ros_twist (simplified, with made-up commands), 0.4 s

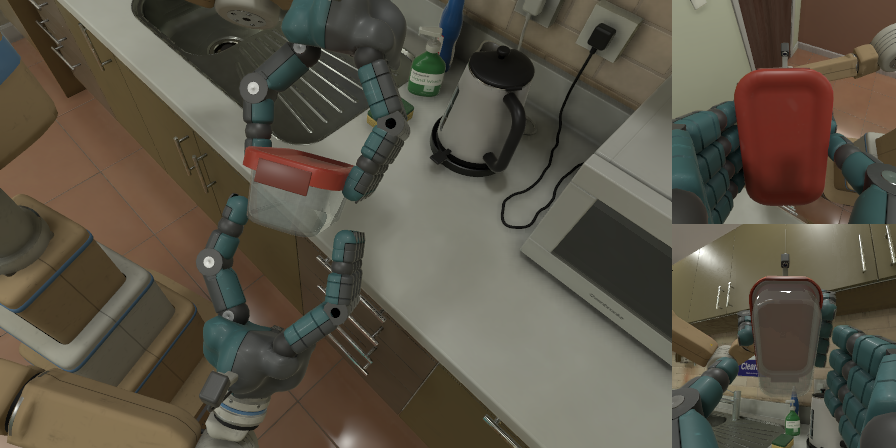R 545 123 326, -14 83 53, 99 17 0, 106, tips 0 -68 181, 43 64 183, 14 64 183, -14 64 183, -43 64 183. L 538 183 387, 12 -73 -67, -99 -16 0, 92, tips 0 60 180, 43 -57 184, 14 -57 184, -14 -57 184, -43 -57 184. Camera 703 -85 757, -24 48 -84, 88 48 2

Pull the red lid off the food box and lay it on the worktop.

right_twist: {linear: {x: 0.000, y: 0.000, z: 0.000}, angular: {x: 0.00, y: 0.00, z: 0.00}}
right_gripper: {position: 0.094}
right_thumb: {thumb_x: 0.000, thumb_y: 0.012, thumb_z: 0.000}
right_index: {index_x: 0.000, index_y: -0.010, index_z: 0.000}
right_middle: {middle_x: 0.000, middle_y: -0.010, middle_z: 0.000}
right_ring: {ring_x: 0.000, ring_y: -0.010, ring_z: 0.000}
right_little: {little_x: 0.000, little_y: -0.010, little_z: 0.000}
left_twist: {linear: {x: 0.006, y: -0.035, z: -0.034}, angular: {x: 0.00, y: -0.01, z: -0.01}}
left_gripper: {position: 0.077}
left_thumb: {thumb_x: 0.000, thumb_y: 0.000, thumb_z: 0.000}
left_index: {index_x: 0.000, index_y: 0.000, index_z: 0.000}
left_middle: {middle_x: 0.000, middle_y: 0.000, middle_z: 0.000}
left_ring: {ring_x: 0.000, ring_y: 0.000, ring_z: 0.000}
left_little: {little_x: 0.000, little_y: 0.000, little_z: 0.000}
